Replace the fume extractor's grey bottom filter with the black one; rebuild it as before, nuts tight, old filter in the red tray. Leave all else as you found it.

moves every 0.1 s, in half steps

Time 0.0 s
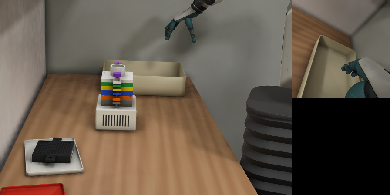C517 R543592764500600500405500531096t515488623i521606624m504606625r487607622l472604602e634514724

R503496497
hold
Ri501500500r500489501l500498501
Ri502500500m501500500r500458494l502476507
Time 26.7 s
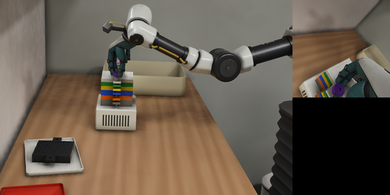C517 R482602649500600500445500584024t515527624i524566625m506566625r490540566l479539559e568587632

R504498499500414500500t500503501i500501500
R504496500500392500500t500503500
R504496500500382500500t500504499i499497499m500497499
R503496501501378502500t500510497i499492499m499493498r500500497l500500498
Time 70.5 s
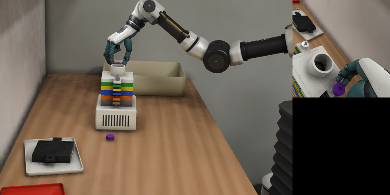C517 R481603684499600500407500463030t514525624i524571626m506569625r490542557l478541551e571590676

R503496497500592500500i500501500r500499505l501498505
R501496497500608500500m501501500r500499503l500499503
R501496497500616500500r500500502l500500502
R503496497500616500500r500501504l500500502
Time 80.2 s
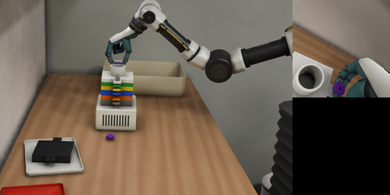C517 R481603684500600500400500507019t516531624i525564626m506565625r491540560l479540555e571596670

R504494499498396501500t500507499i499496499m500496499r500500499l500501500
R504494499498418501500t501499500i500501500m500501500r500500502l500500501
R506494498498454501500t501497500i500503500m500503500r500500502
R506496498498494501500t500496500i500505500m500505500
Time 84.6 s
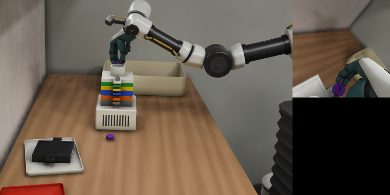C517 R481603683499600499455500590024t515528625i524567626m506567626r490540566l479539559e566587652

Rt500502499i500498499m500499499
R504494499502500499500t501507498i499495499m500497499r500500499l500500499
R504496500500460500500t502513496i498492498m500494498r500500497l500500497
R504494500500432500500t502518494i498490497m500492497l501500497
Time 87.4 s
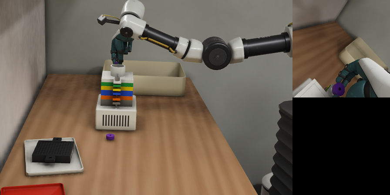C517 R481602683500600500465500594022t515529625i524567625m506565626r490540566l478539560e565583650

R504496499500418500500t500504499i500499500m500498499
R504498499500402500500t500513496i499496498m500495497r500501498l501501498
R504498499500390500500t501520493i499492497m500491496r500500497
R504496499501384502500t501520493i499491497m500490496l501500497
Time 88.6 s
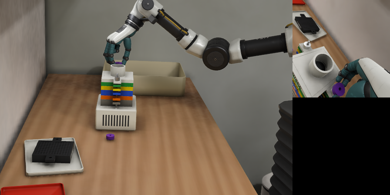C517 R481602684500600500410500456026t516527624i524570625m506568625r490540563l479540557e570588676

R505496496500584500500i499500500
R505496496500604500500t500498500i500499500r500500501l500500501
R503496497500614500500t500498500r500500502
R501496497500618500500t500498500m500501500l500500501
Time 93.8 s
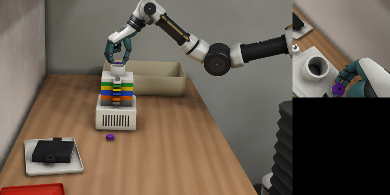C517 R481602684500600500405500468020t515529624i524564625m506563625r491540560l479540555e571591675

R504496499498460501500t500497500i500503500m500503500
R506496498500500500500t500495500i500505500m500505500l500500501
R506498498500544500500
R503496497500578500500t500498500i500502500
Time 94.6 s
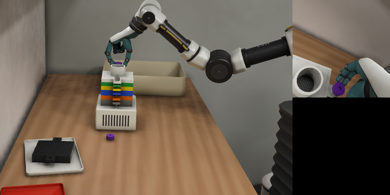C517 R481602683500600499406500533031t515524624i524570625m506570625r491540563l479539558e571597665

R501494497502616499500
R501494497502614499500t500503500i500496500m500497500r499500502
R503494497502602499500t500505500i500495500m500495500
R503494497502582499500i500495500
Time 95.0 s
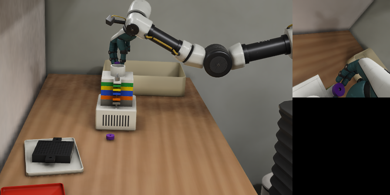C517 R481602683500600499454501589027t515526624i524567625m506568625r490540565l478539559e566587652

Rt500504500i500495500m500495500
R504494499502504499500t501501500i500499500m500499500
R504496500500462500500t501509498i499495499m500496498r500501499l501500499
R504496500500434500500t502517495i498492497m500493496r500500497l501500497
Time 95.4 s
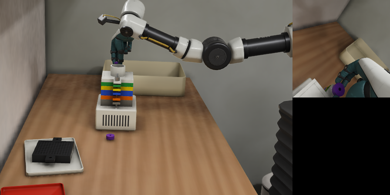C517 R481602683500600500462501593022t515528624i524565626m506565625r490540565l479539559e565583651

R504496500501414502500t502520493i498490496m500491496
R504496499501398502500t501521493i499489496m499491497r500500497
R504494499500386500500t501520494i499489497r500500497l501500498
R504494499500382500500l500500498
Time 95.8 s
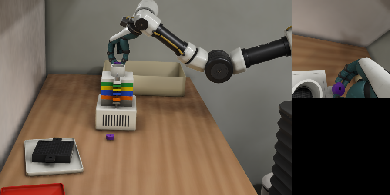C517 R481602683500600500419500558019t515530624i524564625m506564624r490540562l479540556e569596661

R502494499500382500500t501519494r500500497l500500498
R504496499500382500500r500501497l500500498
R504496499498394501500t500510497i499494498m500496498r500500499l500500499
R504496499498410501500t500499500i500499500m500499500r500500502l500500501
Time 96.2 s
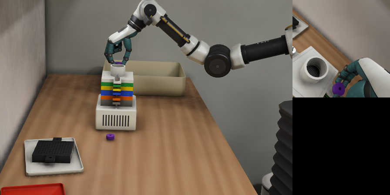C517 R481602684500600501403501474019t515530624i524565625m505564625r490540559l478540554e571592674

R504494499498444501500t500498500i500502500m500502500r500500502
R504494499498484501500t500496500i500504500m500504500
R504496499498528501500t500496500i500505500m500505500
R503496497500564500500
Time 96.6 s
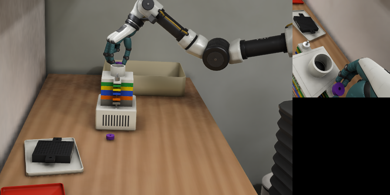C517 R481602684500600500409500458027t515526624i524569625m506568625r490540561l478540555e570589676

R503498497500592500500r500500502l501500502
R502496495500608500500t500498500r500501503l501499502
R503496497500616500500m501501500r500501503l501499503
R502496495500616500500r500500502l500500502
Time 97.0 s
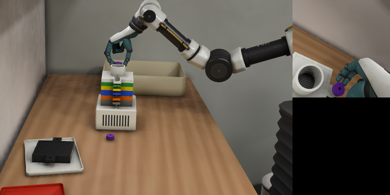C517 R481602684500600499403500526032t515524624i524571626m506570625r490540563l479539557e571596666

R503496497500616500500r500500502l500500502
R501496497502616499500r500500502
R501494497502606499500t500504501i500494500m500496501
R503494497502590499500
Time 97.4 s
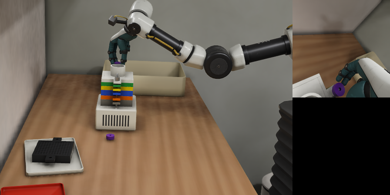C517 R481602683500600499448501585031t515524624i524570626m506570625r490540566l479539559e566588653

R504494499502560499500t500504500i500494500m500495500
R504494499502520499500t500506500i499496500m500495500
R504496499502480499500t500507498i499496499m500496498
R504496499500444500500t501513497i499494498m500494498r500500497l500501498
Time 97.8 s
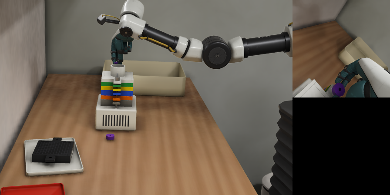C517 R481602683500600500466500594022t515528625i524564626m506565626r490540566l479539559e564582650

R506496500500420500500t501515495i499492497m499493496l501500497
R504496500500402500500r500500497l501501497
R504496500500390500500t501517495i499491497m499492497r500500497l501501498
R504494500500384500500t501518494i498490497m500492497r500500497l501500498
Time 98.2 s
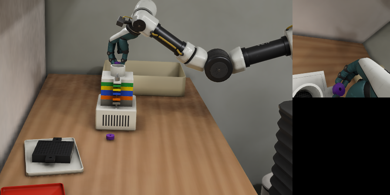C517 R481602683501600500424501565020t516529624i524564625m506564625r490540563l479540556e569595659

R504494500501380502500t501520494i498490497m500491497l500500498
R504494500499382503500r500500497l500500498
R504494500498386501500t500514496i499493498m500494498r500500498
R503494501498402501500t500504499i500498499m500498499r500500501l500500501
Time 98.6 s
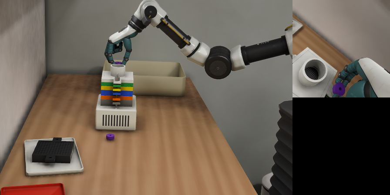C517 R481602683500600500402500481019t516530624i524564625m506565625r490540559l479540554e571593673

R502494499498424501500t500498500i500501500m500501500
R504494499498458501500t500496500i500503500m500503500
Rt500496500i500504500m500505500
R504496499
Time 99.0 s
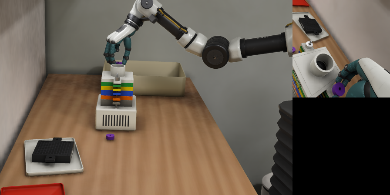C517 R481602684500600500414500449026t516526624i524567625m506567625r490540561l479540555e569586676

R504496499500500500500t500498500i500503500r500500501l501500501
Rt499498500r500500502l501499502
Rr500501503l500499503
R503496497500506500500r499500503
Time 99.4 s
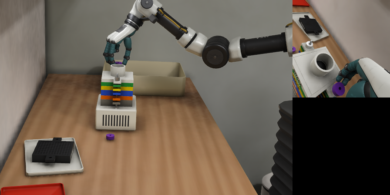C517 R481602684500600500414500449031t515524624i524570625m506570625r491541563l479539557e569586676

R503496497500516500500l500500502
R503496497500540500500m500501500r500500502
R504496499500568500500l500500501
R503496497500592500500r500500501
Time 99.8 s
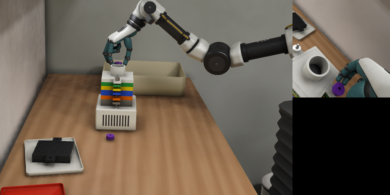C517 R481602684500600499402500480032t515523624i524570625m506571625r490541565l479539559e571591675

R502498495502608499500
R502496495502616499500
R502496495502618499500
R501494497503616501500
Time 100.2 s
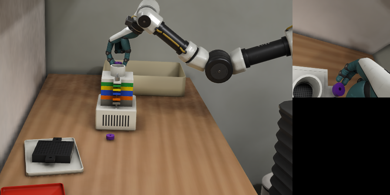C517 R481602683500600499416501554032t515523624i524570625m506571625r490540566l478539559e570596662

R501496497502614499500
R504496499502604499500t500505500i500495500m500495500
R504494499502588499500
R504494499502556499500i500495500m500495500
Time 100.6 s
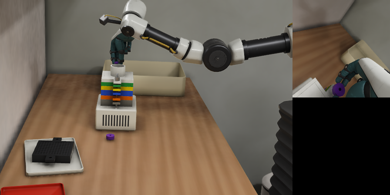C517 R481602683500600500468500595024t515527624i524566625m506567625r490540566l478539559e565583651

R503494497503514501500t500504500i500496500m500495500
R504496499500474500500t500500499i500499500m500499500
R504496500500442500500t501508498i499496499m500496498r500500499l501500499
R504496500500420500500t501515496i498493498m500493497r500500497l501500497
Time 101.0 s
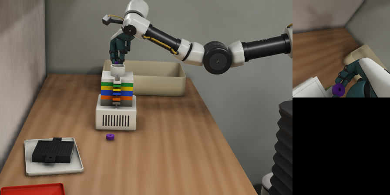C517 R481602683500600500448500586021t516528624i524564625m506565625r490540565l479539559e565586652

R506496498500402500500t501521494i498491497m500491496
R504496500500390500500t501519494i499491497r500500497
R504496500500384500500t500519494i499489497m500490497r500500497l501501497
R504496500500382500500
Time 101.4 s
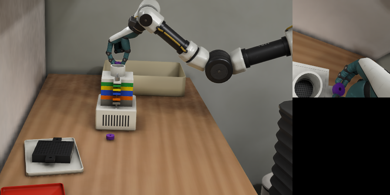C517 R481602683501600500407500537019t516530624i524564625m506565625r490540562l479539556e570596663

R503496501500382500500r500500497
R503496501498388501500t500513496i499493498m499494497r500500499l500500499
R503496501498404501500t500503499i500499499m500499499r500500501l500500501
R504496499498430501500t500499500i500502500m500502500
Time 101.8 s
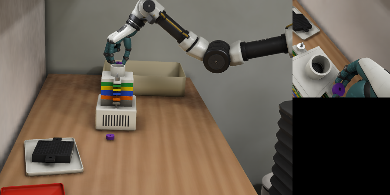C517 R481602684500600501409500459021t516529624i524564625m506565625r490540560l479540554e570590675

R504496499498472501500t500497500i500504500m500504500
R504496499498514501500t500496500i500505500m500505500
R504496499500556500500
R503496497500584500500t500497500m500502500r500500501l500499501
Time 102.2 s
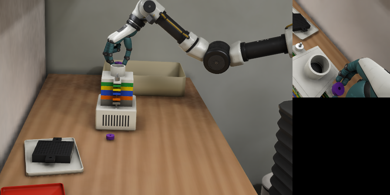C517 R481602684500600500403500474029t516525624i524569625m506570625r490540561l479540555e571591675

R502496495500604500500t499498500i500501500r500500502l500500502
R503496497500612500500l500500502
R503496497500616500500i499501500r500500502l500500502
R503496497500618500500t499499500r500500502l500500502
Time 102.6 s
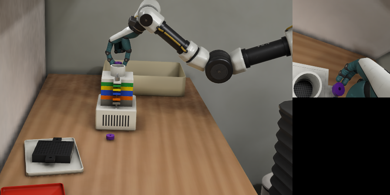C517 R481602683500600499412500547031t515524624i524570625m506570625r490540564l478539558e570596664

R501496497502616499500r500500502
R501496497502610499500t500504500i500496500m500496500r500500502l501500502
R503494497502594499500
R503494497502570499500i500496500m500496500
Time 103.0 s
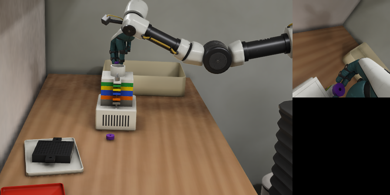C517 R481602683500600499463501593025t515527624i524567625m506567625r490540566l479539560e565585652

R504494499502532499500t500503500i500496500m500496500
R504496499502492499500t500503500i500496500m500499500
R504496499500454500500m500501500
R506496498500428500500t500504499i500498499m500498499
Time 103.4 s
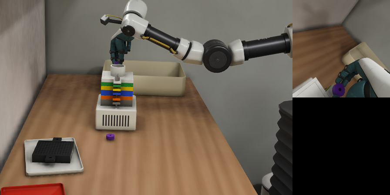C517 R481602683500600500454500589023t516528624i524565626m506567625r490540566l479539560e565584651

R506496498500408500500t500511497i499495498m500493498r500500497l500500498
R504496500500392500500t501515495i499493497m500492497
R504496500500384500500t501515495i499491497m499491497r500500497l501500497
R504496500500382500500t501517495m499491497r500500497l501500497
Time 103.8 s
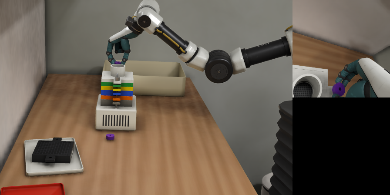C517 R481602683501600500406500535019t517530624i524564625m506565625r490540563l479539557e570596662

R502496499500382500500t500518495i498491498r500500497
R502496499498384501500t500515495i499492498m500492497
R502496499498398501500t500506498i500497499m500497499r500500501l500500501
R503496501498418501500t500499500i501501500m500501500
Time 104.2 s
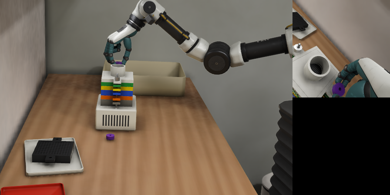C517 R481602683500600501407501463020t517529624i524564625m506565625r491540562l479539556e570591674

R504496499498456501500t500497500i500503500m500503500
R504496499498496501500t500497500i500504500m500504500
R504496499500540500500
R504496499500574500500t499498500m500502500r500500501
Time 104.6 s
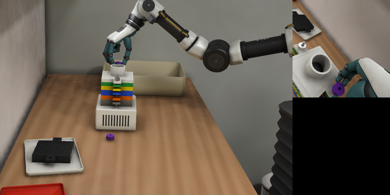C517 R481602684500600500405500468027t517526624i524568625m506569625r491540562l479539557e570589675

R504496494500598500500t499498500i500501500m500502500r500500502l500500502
R502496495500610500500t499497500i500502500
R502496495500616500500t499498500r500500502
R501496497500616500500l500500501
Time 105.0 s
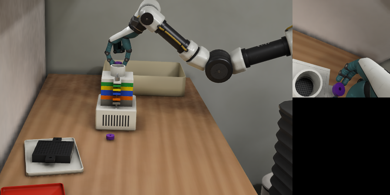C517 R481602683500600499405501532031t516524624i524570625m506570625r491540564l479539558e570596665

R501496497502616499500r500500502l500500501
R501494497502612499500t499501500i499499500m500498500
R503494497502602499500t499503500i499497500m500496500
R504494499503584501500
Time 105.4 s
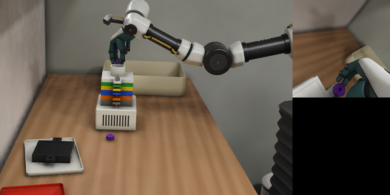C517 R481602683500600499459501591028t515525624i523569625m506568625r491540566l479539559e565586652

R506494498503548501500t500503500i500497500m500496500
R504494499502508499500t500503500i500497500m500496500
R504496499500466500500i500497500m500496500
R504496499500436500500t500497501i500497501m501500500
